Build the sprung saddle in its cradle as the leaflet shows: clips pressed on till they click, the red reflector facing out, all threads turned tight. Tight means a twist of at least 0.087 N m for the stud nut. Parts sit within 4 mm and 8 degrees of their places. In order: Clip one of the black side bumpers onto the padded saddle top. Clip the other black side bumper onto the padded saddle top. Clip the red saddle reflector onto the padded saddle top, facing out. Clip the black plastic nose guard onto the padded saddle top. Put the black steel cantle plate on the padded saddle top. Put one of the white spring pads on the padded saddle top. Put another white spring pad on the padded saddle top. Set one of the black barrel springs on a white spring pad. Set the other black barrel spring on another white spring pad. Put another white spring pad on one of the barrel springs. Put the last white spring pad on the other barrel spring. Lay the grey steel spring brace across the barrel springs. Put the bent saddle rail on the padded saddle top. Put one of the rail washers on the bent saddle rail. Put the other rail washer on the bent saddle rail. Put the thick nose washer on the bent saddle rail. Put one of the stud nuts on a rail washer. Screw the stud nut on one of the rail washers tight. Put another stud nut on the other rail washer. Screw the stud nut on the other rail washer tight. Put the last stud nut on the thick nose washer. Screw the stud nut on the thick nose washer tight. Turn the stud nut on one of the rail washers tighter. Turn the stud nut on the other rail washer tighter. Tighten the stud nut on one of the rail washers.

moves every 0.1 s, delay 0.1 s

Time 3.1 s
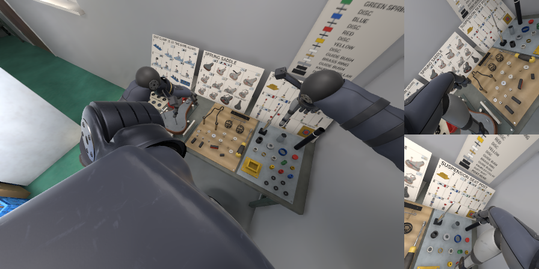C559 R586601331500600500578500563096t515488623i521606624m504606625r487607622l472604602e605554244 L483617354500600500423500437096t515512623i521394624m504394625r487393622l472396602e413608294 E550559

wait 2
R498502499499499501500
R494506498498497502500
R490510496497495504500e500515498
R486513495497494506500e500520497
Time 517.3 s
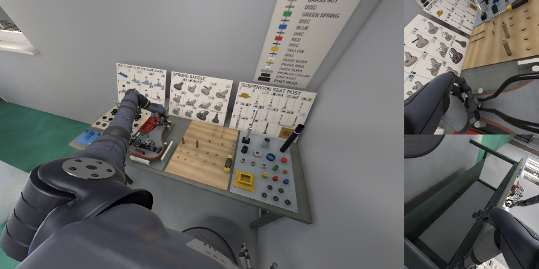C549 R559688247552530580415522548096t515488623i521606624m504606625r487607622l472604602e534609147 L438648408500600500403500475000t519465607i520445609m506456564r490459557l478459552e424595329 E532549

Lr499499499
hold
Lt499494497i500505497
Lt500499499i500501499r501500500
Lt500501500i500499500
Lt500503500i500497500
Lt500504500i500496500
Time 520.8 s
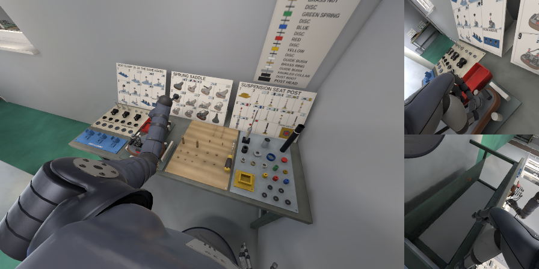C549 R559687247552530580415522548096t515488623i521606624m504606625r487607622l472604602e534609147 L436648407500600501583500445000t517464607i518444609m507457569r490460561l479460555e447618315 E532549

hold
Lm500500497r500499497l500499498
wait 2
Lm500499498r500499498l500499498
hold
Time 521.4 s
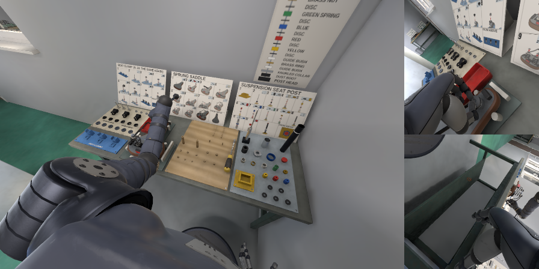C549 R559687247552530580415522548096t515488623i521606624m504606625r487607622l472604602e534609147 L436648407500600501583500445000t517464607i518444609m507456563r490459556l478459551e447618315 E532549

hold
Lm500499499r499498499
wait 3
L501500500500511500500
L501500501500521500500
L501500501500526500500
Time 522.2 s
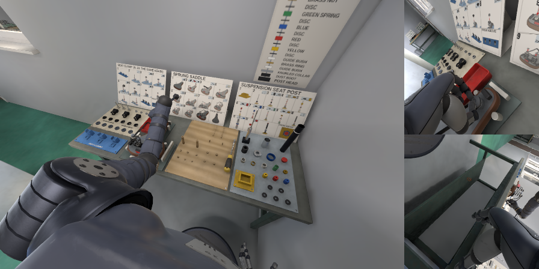C549 R559687247552530580415522548096t515488623i521606624m504606625r487607622l472604602e534609147 L436648407500600501577500436000t518464607i518444609m507455563r490457556l478459551e444619313 E532549

L501500501500526500500
L502500501500526500500
L502500501500526500500
L502500501500527500500
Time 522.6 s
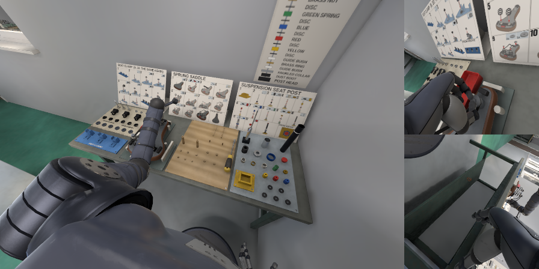C549 R559687247552530580415522548096t515488623i521606624m504606625r487607622l472604602e535609147 L436648408500600500548500412000t519464607i518444609m507455563r490457556l478459551e436620308 E532549

L502501501500527500500
L503501501500526500500
L503501500500526500500
L504501500500527500500
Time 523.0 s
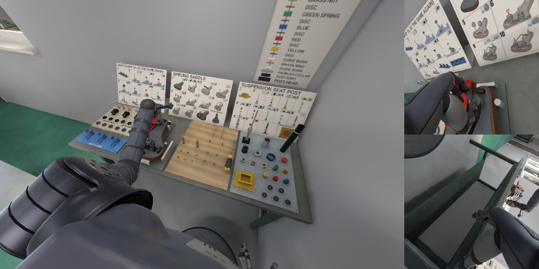C549 R559687247552530580415522547096t515488623i521606624m504606625r487607622l472604602e535609147 L436648408500600501511501401000t520464607i518444609m507455563r490457556l478459551e427618307 E532549

L504501500500527500500
L505501500500526499500
L505501499499525499500t501476483i506525480
L501500498500516500500t501482488i505522484
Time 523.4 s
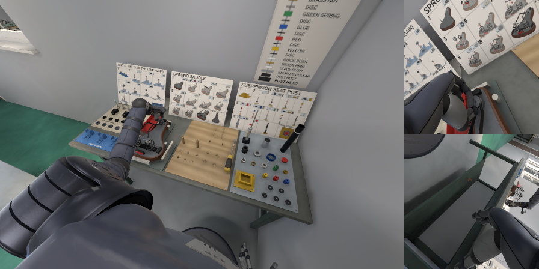C549 R559687247552530580415522547096t515488623i521606624m504606625r487607622l472604602e535609147 L437648409500600501477501403000t520457603i519447607m507455563r490457556l478459551e422615308 E532549

Lt501482488i504520486
L498500499t501481487i505520485
L498501500t502480486i505521484
Li505521483
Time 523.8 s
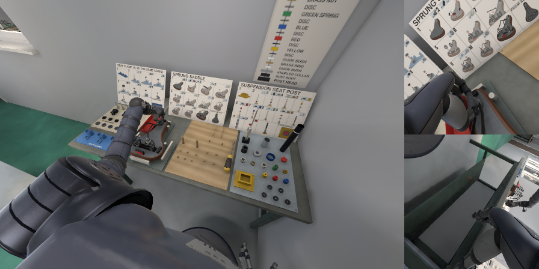C549 R559687247552530580415522548096t515488623i521606624m504606625r487607622l472604602e534609147 L437648409501600501464501407000t520457604i519449607m507455563r490457556l478459551e419613309 E532549

hold
L500500500
Li505520483
Lt502481485i505519483
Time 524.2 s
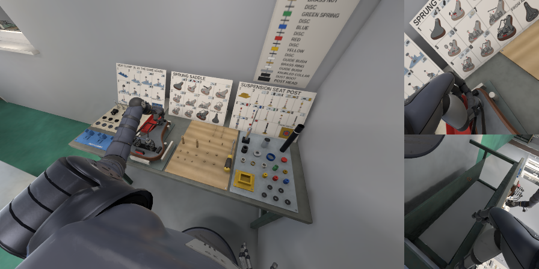C549 R559687247552530580415522548096t515488623i521606624m504606625r487607622l472604602e534609147 L437647408501600501464501407000t520457604i519450607m507455563r490457556l478459551e419613309 E532549

hold
Lt502482485i505518484
Lt502484486i505516485
Lt500492492i503508492m500500502r500502502l500500502
Lt498506499i500493499m500501505r500502506l501501503
L501500500t497514502i498484502m500501510r501503507l500501506
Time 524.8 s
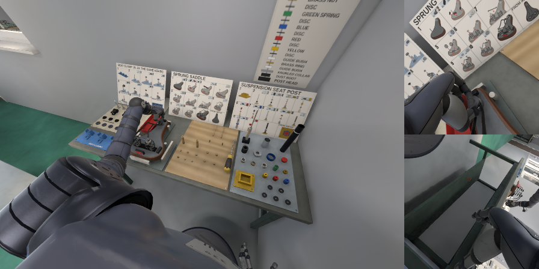C549 R559687247552530580415522548096t515488623i521606624m504606625r487607622l472604602e534609147 L437647408501600501464501407000t520458603i520449606m507455563r490458557l478459552e419613309 E532549

Lt497515504i498485504m500501509r500501508l500501504
Lt499510503
L500500500500495500500t500502500i500498501m499500503r500500502l500500502
L499501500499478500500t500498499r500500501
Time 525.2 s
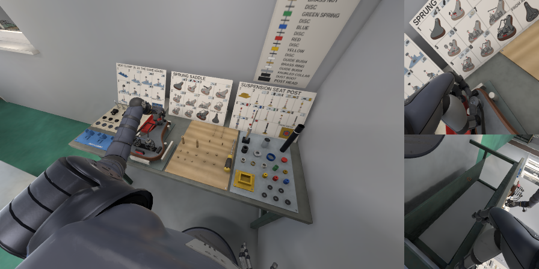C549 R559687247552530580415522548096t515488623i521606624m504606625r487607622l472604602e534609147 L437647408501600501465501406012t518472605i518434609m507456573r490460565l478460556e419613309 E532549

L499502499499461500500i500502499
L500501499499453500500t501498500i500502499l501500501
L502502498500451501500t502499501
L501503498500452501500t502499501
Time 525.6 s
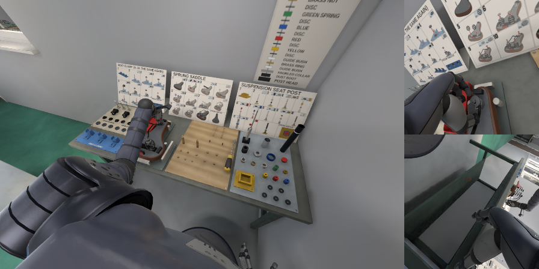C549 R559687247552530580415522548096t515488623i521606624m504606625r487607622l472604602e534609147 L437648408501600500529499404007t517468605i518435608m506456574r490460566l479460558e431619308 E532549

L500500499500458501500t500498502i500503500l500501501
L499500499500475501500
Lt499498501i500503500l500501501
Lt500498500i501503500
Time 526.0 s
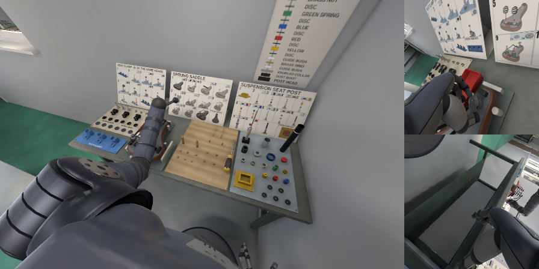C549 R559687247552530580415522548096t515488623i521606624m504606625r487607622l472604602e534609147 L436648408500600500563500422004t518466606i518438608m506456574r490460566l478461559e440620310 E532549

Li501503500
Lt500498500i500503500
Li500503500
Lt500503500i500503500
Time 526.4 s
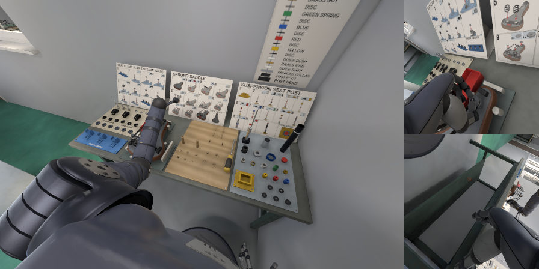C549 R559687247552530580415522548096t515488623i521606624m504606625r487607622l472604602e534609147 L436648408500600500563500422001t517464606i519441608m506456574r490460566l478461559e440620311 E532549

Li500503500
Li500504500
Lt500496498i500503497m500500499
Li501503497m500500498r500500498l500500499
L501500500
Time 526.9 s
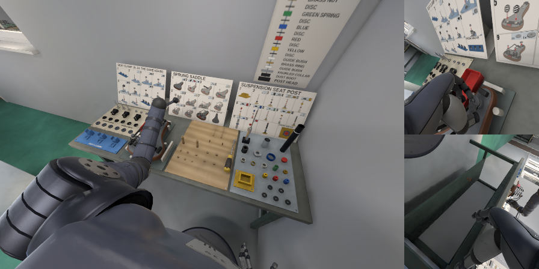C549 R559687247552530580415522548096t515488623i521606624m504606625r487607622l472604602e534609147 L436648408500600500563500422000t518465605i518443608m506456574r490460566l478461559e440620311 E532549

Lt501497499i501504498m500500498l501500498
Lt501496499i501505498r500499498
Li501506497m500500498
Lt501495498i501507497r500499498l500499499
Lt501494497i501508496l500499499
Lt501493497m500500499
Lt501492496i501509495r500500499l500500499
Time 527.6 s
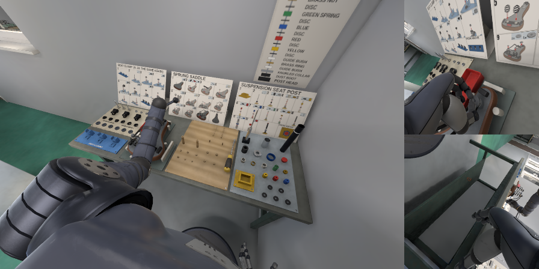C549 R559687247552530580415522548096t515488623i521606624m504606625r487607622l472604602e534609147 L436648408500600500563500422000t518464606i519443608m506456570r490459562l479460556e440620311 E532549

Lm500500499
Lt501491495i502510494m500500499
hold
Lt502490495i503511494m500500499r500500499l500500499
hold
Lt501488494i501512493m500500499
Lt502487493i497511493r500499499
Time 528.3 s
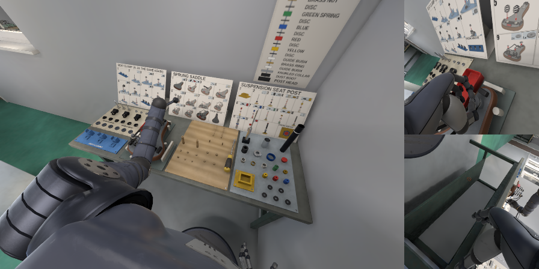C549 R559687247552530580415522548096t515488623i521606624m504606625r487607622l472604602e534609147 L436648408500600500563500422000t517464606i526446608m506456568r490459561l478460555e440620311 E532549

L500500500i496511493m500500499l501499499
Lt504486492i497513491m500500497r500499498l501499498
L498501498t506485491i504515490r500499498
Li504516490
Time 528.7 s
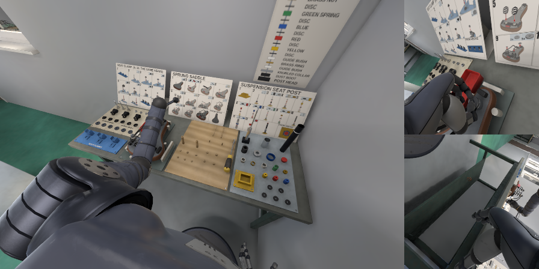C549 R559687247552530580415522547096t515488623i521606624m504606625r487607622l472604602e534609147 L437648408500600500563500422000t515464606i518443609m506456567r490458560l479459554e440620311 E532549

Lt505484490i503516489l500500499
Li504517489
Lt505483489i504517488
Li504518488
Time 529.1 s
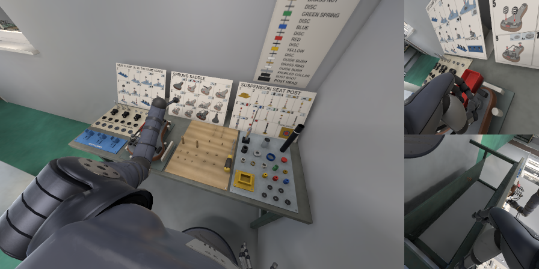C549 R559687247552530580415522547096t515488623i521606624m504606625r487607622l472604602e534609147 L437648408500600501563500422000t516464606i518443609m506456565r490458558l479459552e440620311 E532549

Lt505482488i504518487
hold
Lt505481487i504519486
hold
Lt505480487i504520486m500499499r499500499
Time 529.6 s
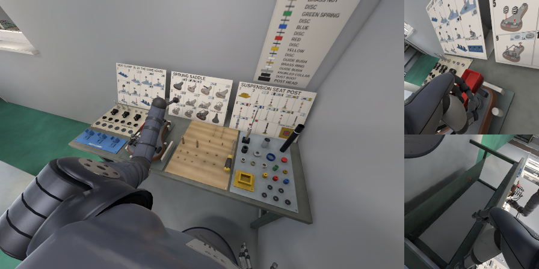C549 R559687247552530580415522548096t515488623i521606624m504606625r487607622l472604602e534609147 L437648408500600501563500422000t517464606i519443609m506456565r490458558l479459552e440620311 E532549

hold
Lt505479486i504521485
Lt505478485i505521484
hold
Lt505477484i505522483r500499499l500499499
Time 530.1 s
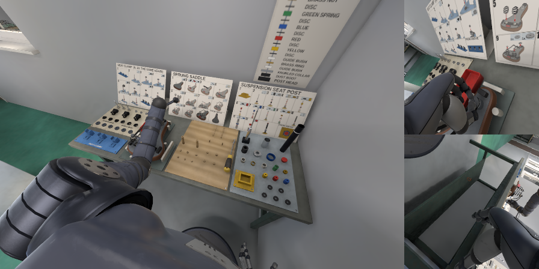C549 R559687247552530580415522548096t515488623i521606624m504606625r487607622l472604602e534609147 L437648408500600501563500422000t517464606i519443609m506455564r490458557l478459552e440620311 E532549

hold
Lt506476483i506523482m500500499
hold
hold
hold
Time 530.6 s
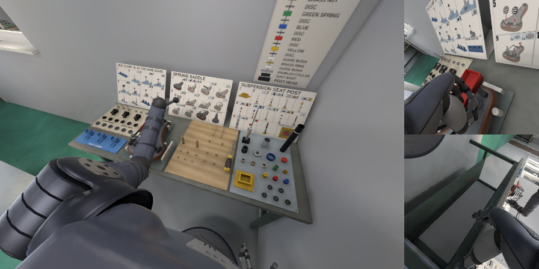C549 R559687247552530580415522548096t515488623i521606624m504606625r487607622l472604602e534609147 L437648408500600501563500422000t517464606i518443609m506455563r490457557l478458551e440620311 E532549

hold
hold
hold
hold
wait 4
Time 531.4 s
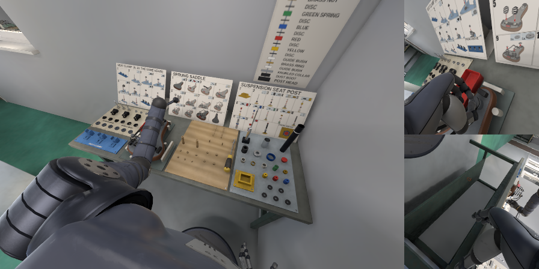C549 R559687247552530580415522548096t515488623i521606624m504606625r487607622l472604602e534609147 L437648408500600501563500422000t517464606i518443609m506455563r490457557l478458551e440620311 E532549

hold
hold
hold
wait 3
L498501499500510500500
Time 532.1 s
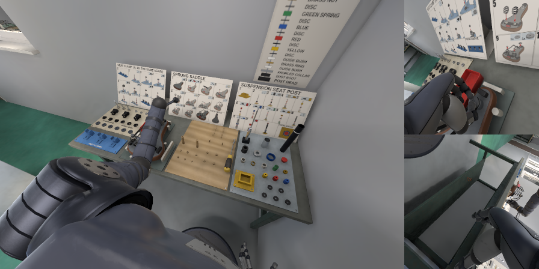C549 R559687247552530580415522548096t515488623i521606624m504606625r487607622l472604602e534609147 L437648408500600501563500422000t517464606i518443609m506455563r490457557l478458551e440620311 E532549

L499501499500521500500
L499501499500526500500
L500501500500526500500
L500501501500526500500
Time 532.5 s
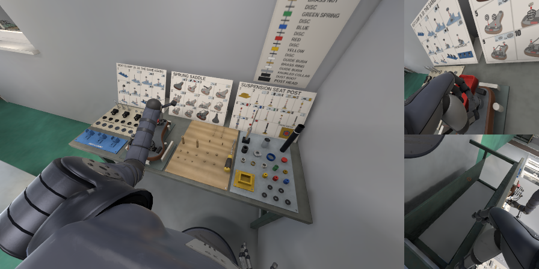C549 R559687247552530580415522548096t515488623i521606624m504606625r487607622l472604602e534609147 L437648408500600500533500406000t520464606i518443609m506455563r490457557l478458551e432620308 E532549

L501501501500526500500
L501501501500527500500
L502502501500527500500
L502502501500526500500
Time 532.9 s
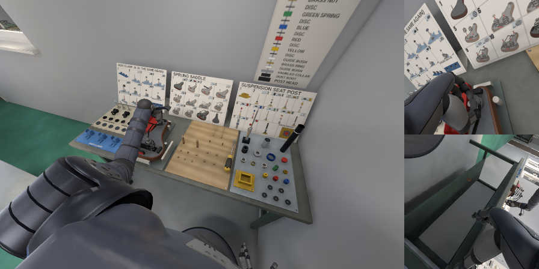C549 R559687247552530580415522548096t515488623i521606624m504606625r487607622l472604602e535609147 L437648409500600500495500400000t523464607i518443609m506455563r490457557l478458551e424616307 E532549

L502502500500526500500t499478485i506522483m500500499r500500499
L502502500500526500500t498477483i506524481
L500501498500526500500t498486489i505521482
L497498497500526500500t498483487i505521485
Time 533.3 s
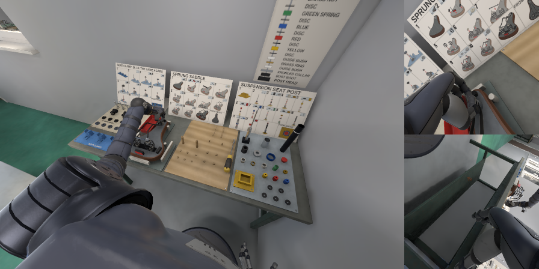C549 R559687247552530580415522547096t515488623i521606624m504606625r487607622l472604602e534609146 L437649409500600500462500407000t524455603i519448606m506455562r490457556l478458551e419613308 E532549

L497498497500521500500
hold
Lt498482486i505522483
L498499497500500500500
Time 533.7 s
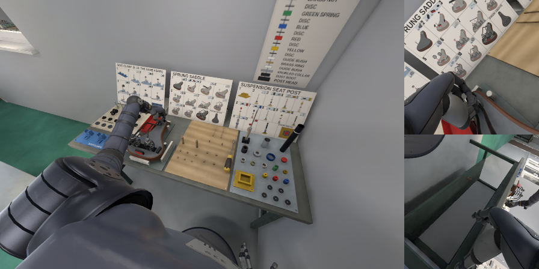C549 R559687247552530580415522547096t515488623i521606624m504606625r487607622l472604602e534609146 L437648409500600500441500419000t523455604i519448607m506455562r490457556l478458551e417608312 E532549

hold
Lt499482485i506523482
L500499499500500500500
hold
hold
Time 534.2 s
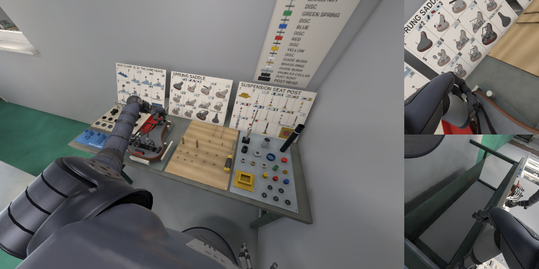C549 R559687247552530580415522547096t515488623i521606624m504606625r487607622l472604602e534609147 L438648409501600501441501419000t524454605i519448608m506455562r490457556l478458551e417608313 E532549

Lt499481484i506523481
hold
Lt499482484i506522481
Lt498485486i505520484m500499499r500499498l500499498
Lt497490490i503516488m500499498
Lt497494494i503511492m500499497r500499498
Lt496499496i502506495r500499498l500499498
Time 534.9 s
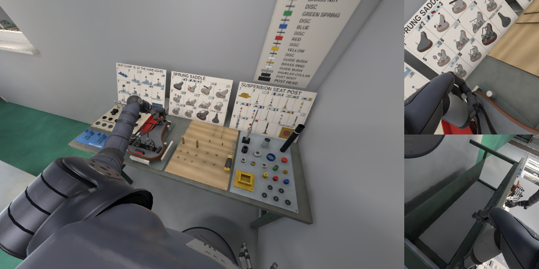C549 R559687247552530580415522547096t515488623i521606624m504606625r487607622l472604602e534609147 L438648409501600501441501419000t524455605i519448607m506454561r490456555l478457549e417608313 E532549

Lt495504499i500501498m500499498r500499498
Lt497495495i502509494m500500502r500500501l500501501
Lt499485489i502516488m500501504r500501502l501502503
Lt501479485i505522482
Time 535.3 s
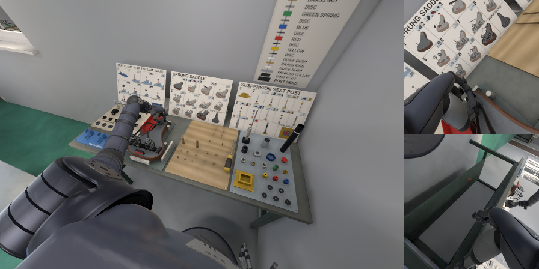C549 R559687247552530580415522548096t515488623i521606624m504606625r487607622l472604602e534609147 L438648409501600501441501419000t521458604i519448607m506454560r490456554l477457549e417608313 E532549

hold
Li505520484
L499500500t502479485
Lt501482487i504518486m500500501r500500501l500500501
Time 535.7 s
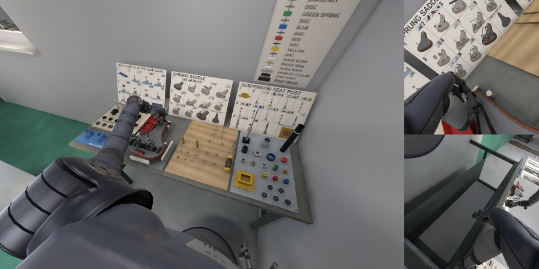C549 R559687247552530580415522548096t515488623i521606624m504606625r487607622l472604602e534609147 L438648409501600501441501419000t521458604i519449607m506455563r490457556l478459551e417608313 E532549

Lt499493495i502506494m500501505r500501502
Lt497506502i499494500m500501509r500502505l501502505
Lt497510503i499490501m500501509r500502508l501502507
Ll501502507
